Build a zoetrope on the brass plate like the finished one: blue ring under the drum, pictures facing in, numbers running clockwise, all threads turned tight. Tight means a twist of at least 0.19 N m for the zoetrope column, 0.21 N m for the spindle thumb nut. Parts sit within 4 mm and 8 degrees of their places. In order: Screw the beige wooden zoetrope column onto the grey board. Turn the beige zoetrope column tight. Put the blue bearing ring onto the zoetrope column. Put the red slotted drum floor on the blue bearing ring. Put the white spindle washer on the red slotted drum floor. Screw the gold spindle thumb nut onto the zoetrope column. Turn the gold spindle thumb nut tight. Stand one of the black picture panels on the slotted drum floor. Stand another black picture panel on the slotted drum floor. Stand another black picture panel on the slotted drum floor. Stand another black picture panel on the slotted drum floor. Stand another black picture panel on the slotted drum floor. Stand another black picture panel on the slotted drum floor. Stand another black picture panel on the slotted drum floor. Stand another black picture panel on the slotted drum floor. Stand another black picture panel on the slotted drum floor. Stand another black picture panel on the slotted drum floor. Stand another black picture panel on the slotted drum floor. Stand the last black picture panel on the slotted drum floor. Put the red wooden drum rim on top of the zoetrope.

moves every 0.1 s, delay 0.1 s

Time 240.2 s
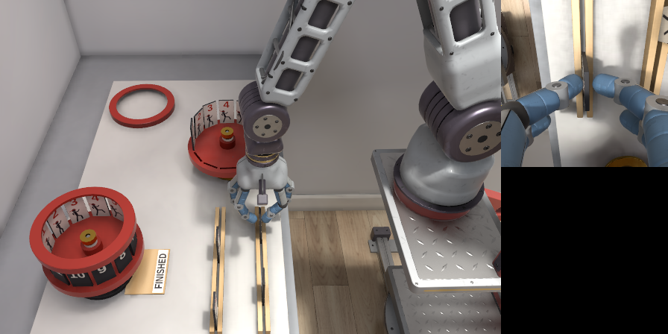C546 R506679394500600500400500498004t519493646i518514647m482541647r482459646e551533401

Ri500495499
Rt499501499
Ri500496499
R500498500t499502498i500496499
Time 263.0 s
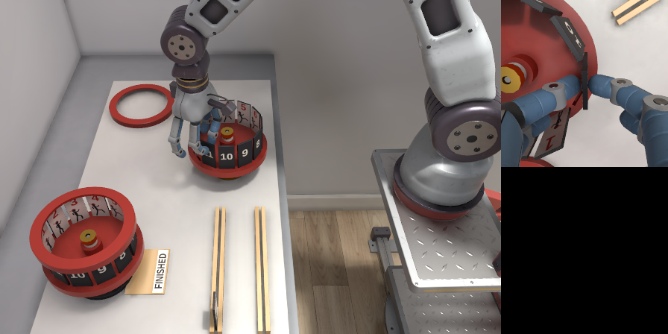C546 R475662425501600502451502413007t518489645i518512645m482541647r482459646e544537415

Rt500493501i500505501
Rt500492501i500506501
Rt500493501i500506501
Ri500505501
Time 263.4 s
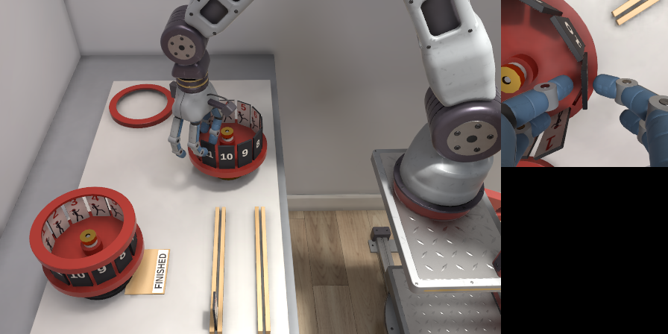C546 R475662425501600502451502413020t518481646i518517646m482541647r482459646e544537415

Ri500505500
Ri500503500
Ri500502500
R500498500
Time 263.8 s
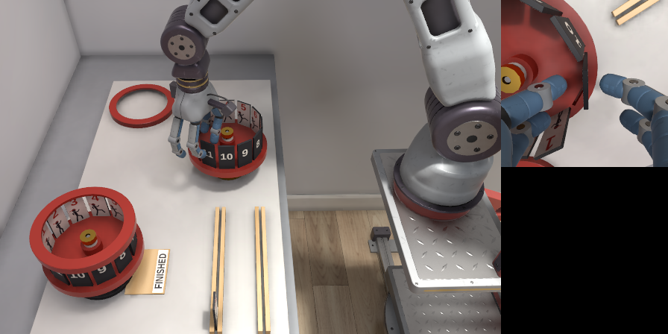C546 R475662425501600502451502413029t518477646i518522646m482541647r482459646e544537415

R500487500
R500475498500501500500
R503470486500505500500
R505474472500510500500
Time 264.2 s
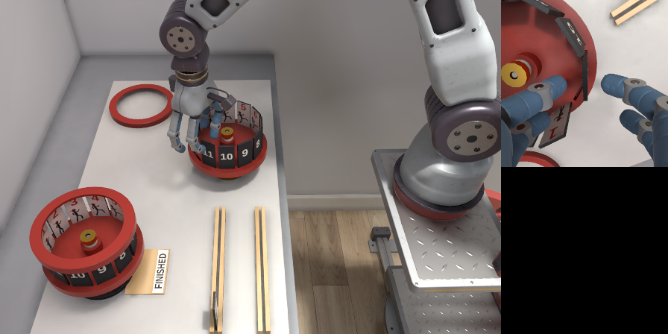C546 R475655425501600502450502414029t518477646i518522646m482541647r482459646e549534413

R507489459500515500500
R509506452499518500500
R510514450499520500500
R510515450499520500500
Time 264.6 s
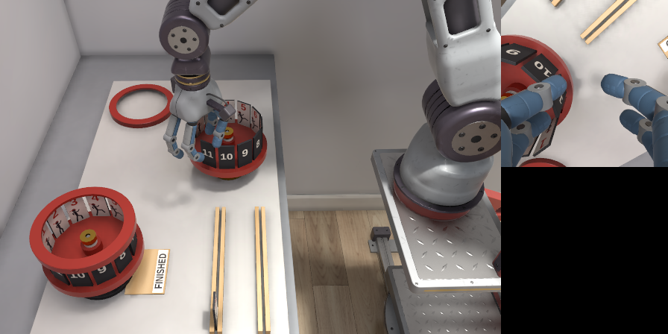C546 R478652406501600502431502427029t518477646i518522646m482541647r482459646e552532406

R510515450499519500500
R509514450499519501500
R509514450499520501500
R509514450499520500500
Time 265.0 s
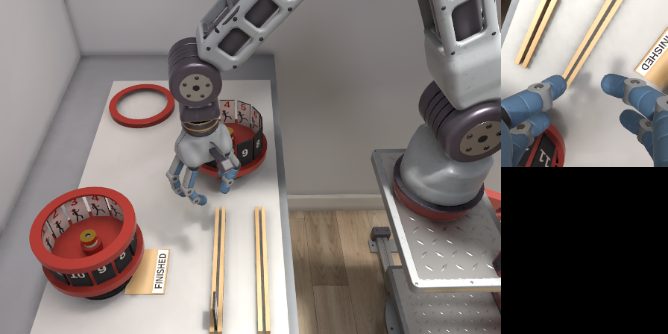C546 R482658385501600501413501450029t518477646i518522646m482541647r482459646e551533397

R509514450499519500500
R510514450500519501500
R510514450500519501500
R509514453499518500500
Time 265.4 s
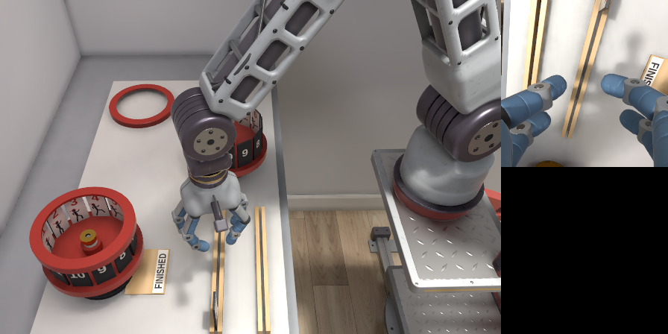C546 R487664363500600501403500477029t518477646i518522646m482541647r482459646e548536386

R507511462499515500500
R505508473499511501500
R502504486499506501500
hold
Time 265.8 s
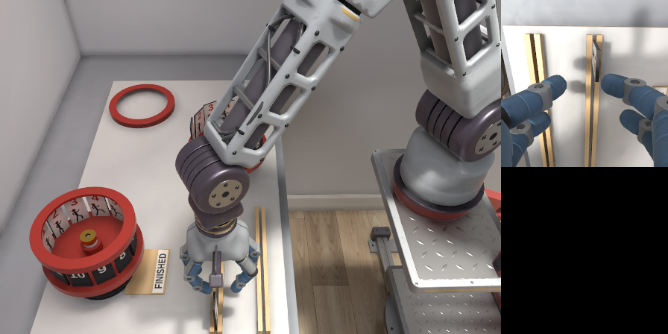C546 R489669348499600500400499497029t518477646i518522646m482541647r482459646e547539380

R500500500
hold
R499501500
R493508500
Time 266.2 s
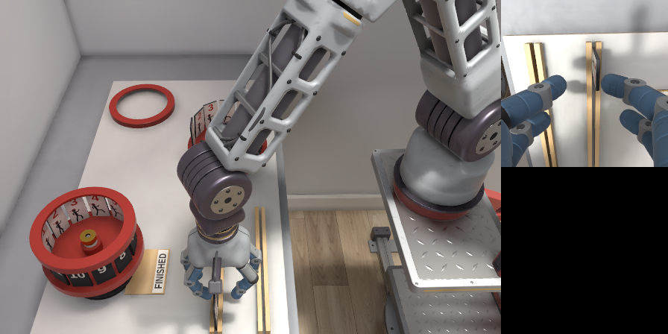C546 R489669347499600500400499498029t518477646i518522646m482541647r482459646e547539380

R488517500
R491522500
R497521499
R500513500
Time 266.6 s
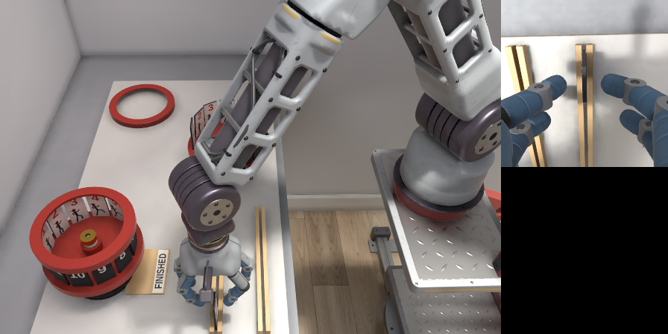C546 R486677347500600500400500498029t518477646i518522646m482541647r482459646e540543377

R500504500500500500500
hold
hold
Rt500505501i500497501
Rt500504501
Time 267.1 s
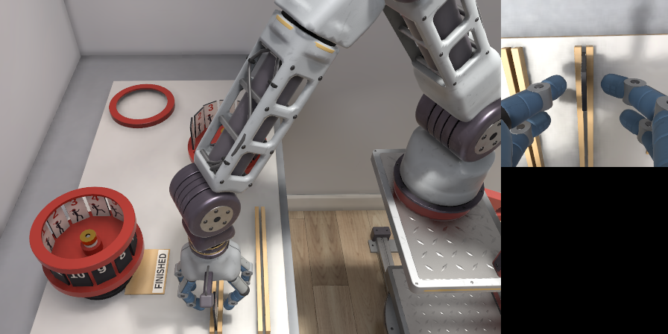C546 R486678347500600500400500498028t518478647i518522647m482541647r482459646e540544377

Rt500504501
Rt500506500i500497500
Rt500507499i500496500
Rt500507499i500496500
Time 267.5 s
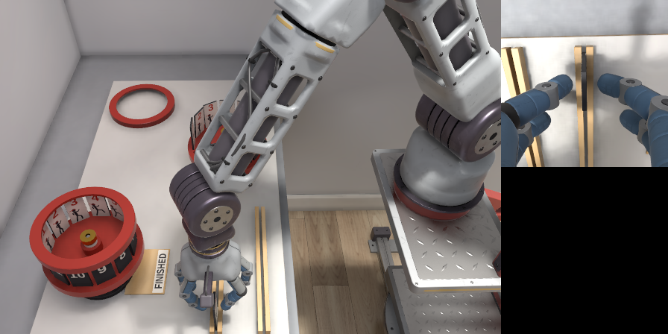C546 R486678347500600500400500498017t518485647i518518647m482541647r482459646e540544377

Rt500508499i500496500
Rt500506499i500496500
Ri500495499
Ri500495499
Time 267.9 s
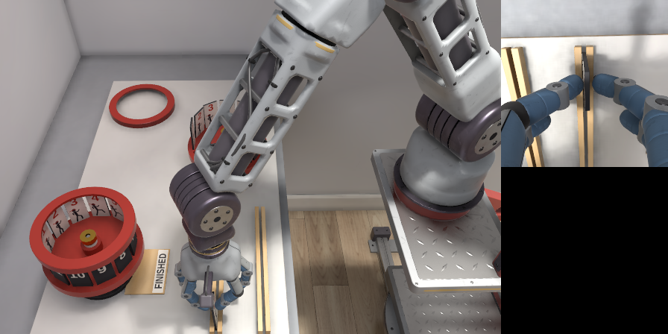C546 R486678347500600500400500498004t518493646i518514647m482541647r482459646e540544377

Ri500495499
Ri500495499
R500498500t500501499i500495499
R500488500t500502499i500495498
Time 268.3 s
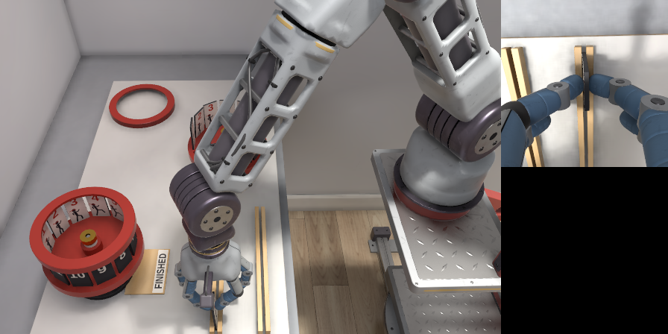C546 R486678347500600500400500498001t518493646i518510647m482541647r482459646e540544377

R499476503i500494498
R496470515500497500500t500503500i500494498
R493470529500494500500t500504500i500493497
R491475540500493500500
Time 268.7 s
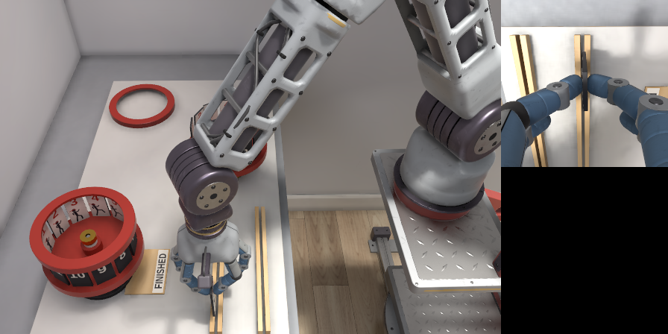C546 R484667354499600499400499493001t518493647i518509647m482541647r482459646e546538383

R490480546500492500500
R489484548500492499500
R489484548501492499500
R489484548501491500500
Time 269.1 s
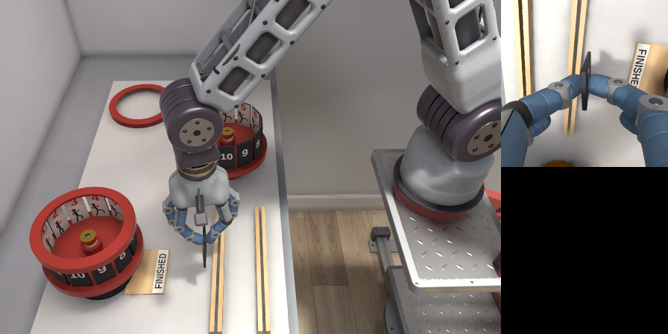C546 R480659374500600499402500481000t518493647i518509646m482541647r482459646e549535394

R489483547501491500500
R489484547500492500500
R489484547500492500500
R489484548501492500500
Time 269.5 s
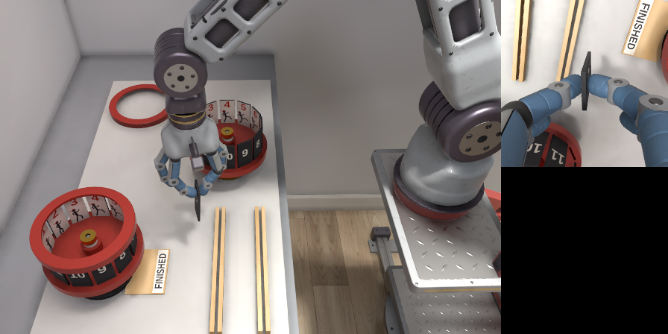C546 R475651395500600499405500469000t518493647i518509646m482541647r482459646e551533403

R489484548501491500500
R489484548501491500500
R489483547500492501500
R489484546500492500500
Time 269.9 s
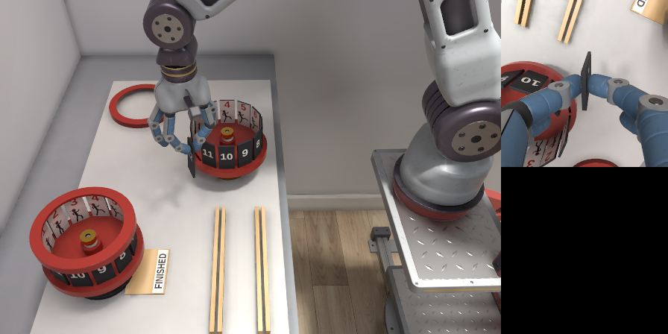C546 R470644415500600499410499457000t518493647i518509646m482541647r482459646e551533411

R490485544501492500500
R492489535501494500500
R494491525501496500500
R496496513
